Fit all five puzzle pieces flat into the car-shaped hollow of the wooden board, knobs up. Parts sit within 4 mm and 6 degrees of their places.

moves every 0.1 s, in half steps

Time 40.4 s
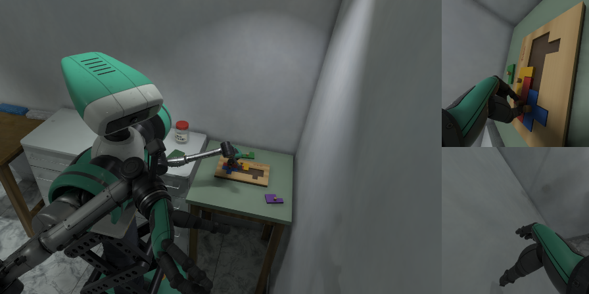C537 R506614327593523471472492404096t515488623i521606624m504606625r487607622l472604602e407642323 L539766567477591533423503437005t515466625i516438625m506455563r490457556l478458550e448732518

L504466504500504500500t500507500i499495500m500500502r500501502l500501501
L509448509500512502500t500508500i499494500r500503503l501503503
L521450522502534504500i499496500m500501507r500502506l500501504
L534464534504554504500i500499500m500501504r500501504l501501503
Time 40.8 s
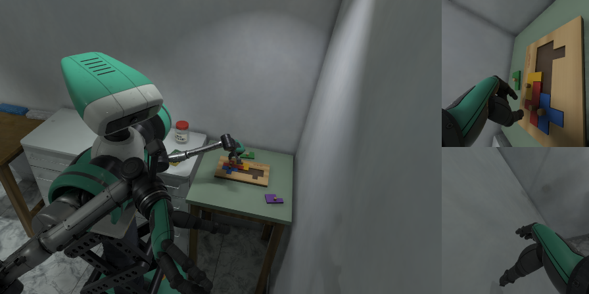C537 R506614327593523471472492404096t515488623i521606624m504606625r487607622l472604602e407642323 L542757571481590538413503450015t515474625i515432625m506456567r490460560l478460554e449731522

L541480546504564504500m500502505r500500503l501500505
L544492549504566504500m500501504r500500502
L544500551506568503500r500500502l500500504
L546502549506570501500r500500502
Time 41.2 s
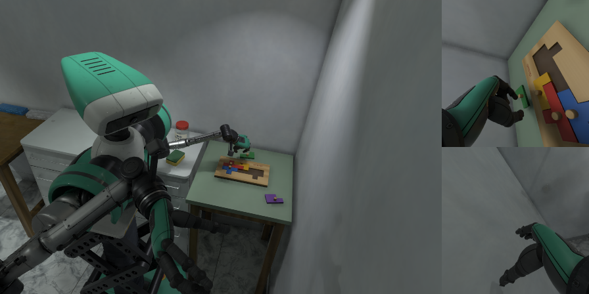C537 R506614327593523471472492404096t515488623i521606624m504606625r487607622l472604602e407642323 L552755581498588547400500496015t514474625i515432625m507458572r490460563l479461558e447724538

L546504549506570499500m500499502r500500502
L544506549506566497500r500500502
L537512546506558497500r500500502
L528520537504548498500m500499501
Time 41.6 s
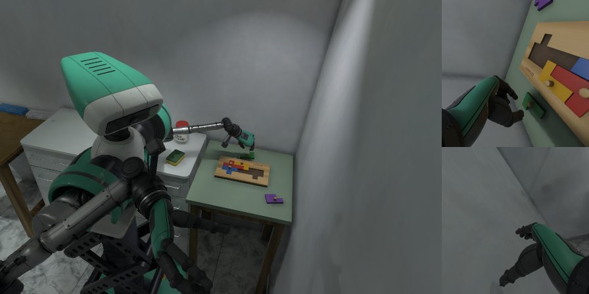C537 R506613327593523471472492404096t515488623i521606624m504606625r487607622l472604602e407642323 L561757590520586547408499539015t514474625i515432625m507457573r490460566l478461559e450712552

L517526524502532498500
L507528511502516498500
L500522504
L500512500
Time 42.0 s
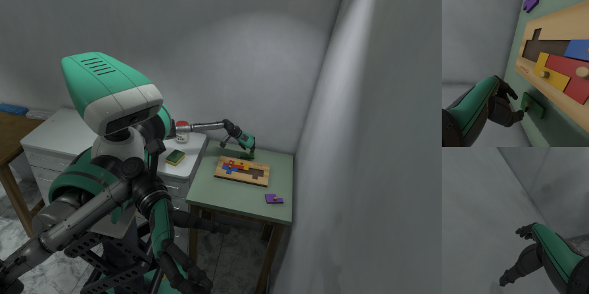C537 R506614327593523471472492404096t515488623i521606624m504606625r487607622l472604602e407642323 L563762592526585546413500549015t514474625i515432625m507456574r490460566l478461559e454710554

L500504500
hold
hold
L500512502
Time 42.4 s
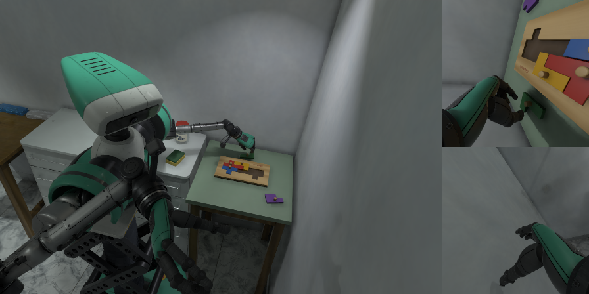C537 R506614327593523471472492404096t515488623i521606624m504606625r487607622l472604602e407642323 L563762592526585546413500549015t514474625i515432625m507456574r490460566l478461559e454710554

L500526502
L500530500
L500526500
L500516500
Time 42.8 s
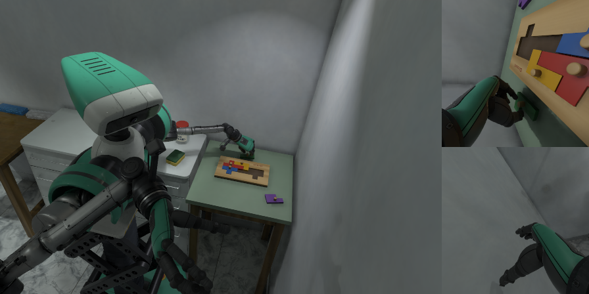C537 R506614327593523471472492404096t515488623i521606624m504606625r487607622l472604602e407642323 L563768593526585546413500549015t514474625i515432625m507456574r490460566l478461559e455711553

L498508500
hold
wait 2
Lt500494500i500505500
hold
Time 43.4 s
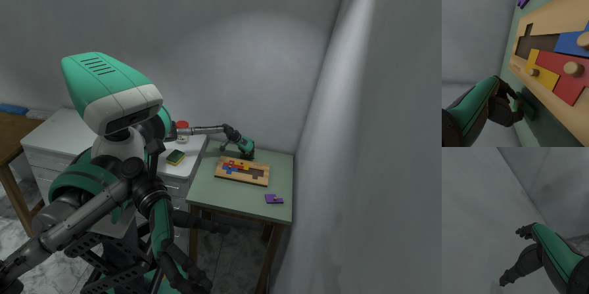C537 R506614327593523471472492404096t515488623i521606624m504606625r487607622l472604602e407642323 L563769593526585546413500549014t515474625i515433625m507456574r490460566l478461559e455711552

L500500500t500494500i500505500
Lt501495500i501506500
Lt501495500i501505500
Lt500495500i501506500
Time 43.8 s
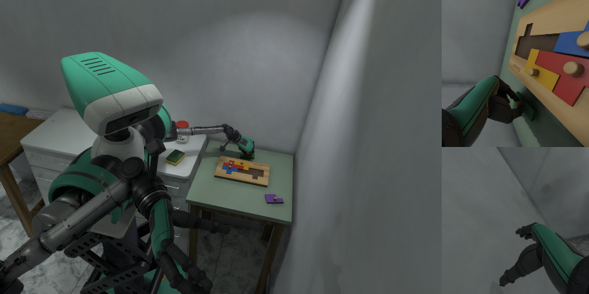C537 R506614327593523471472492404096t515488623i521606624m504606625r487607622l472604602e407642323 L563769593526585546413500549004t515467625i516440626m507456574r490460566l478461559e455711552

Lt500498499i500503499
Lt501494498i501507498m500500499r500500499
Lt501489496i502510496m500500497r500500497l501500497
Lt501488496i502511496
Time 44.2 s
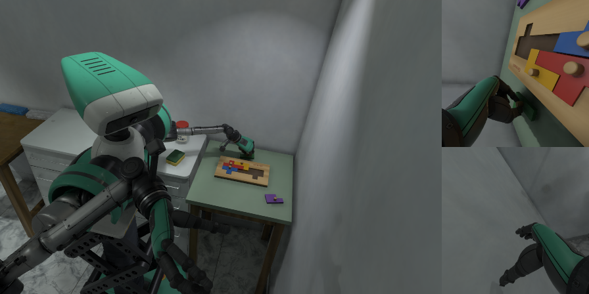C537 R506614327593523471472492404096t515488623i521606624m504606625r487607622l472604602e407642323 L563769593526585546413500549002t515466624i516442625m507456572r490460564l479460558e455711552

L500484500t501487496i502512496m500500497r500500497
L500458498t501488496m500500497r500500497l501500498
L498436480498504500500m500500497l500500498
L492428447496508502500m500500497r500500497l500500498
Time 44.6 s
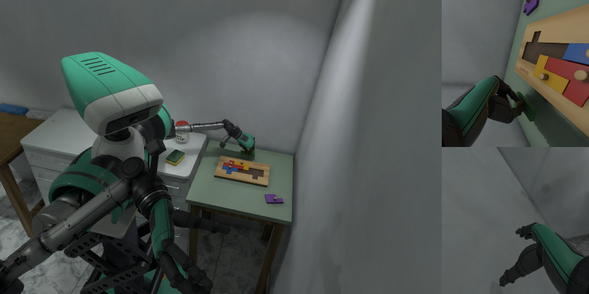C537 R507614327593523471472492404096t515488623i521606624m504606625r487607622l472604602e407642323 L563760590526586545414500551001t515465624i516441626m507456569r490460561l479460555e453710554

L486444413496512502500
L484470389494512503500t501489497m500500497r500499497l500499498
L483494383494512503500
L484504391494512505500m500500497l500499498
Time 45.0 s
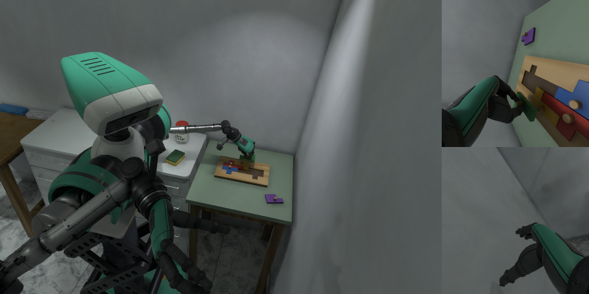C537 R506614327593523471472492404096t515488623i521606624m504606625r487607622l472604602e407642323 L559754567529587540418500558002t515465624i516442626m507456565r490459558l479459553e445711554

L488510413496510502500m500500497r500499498l500499498
L491516437
L494520462
L498520482498500502500m500499499r499498499
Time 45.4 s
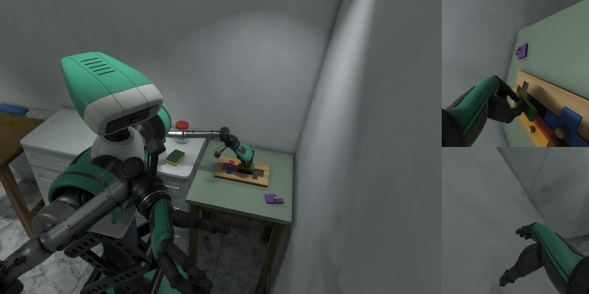C537 R506614327593523471472492404096t515488623i521606624m504606625r487607622l472604602e407642323 L558757556529588538420500560002t515465624i516442626m507456563r490459556l478459551e442714551

L499516494
L500512500
hold
hold
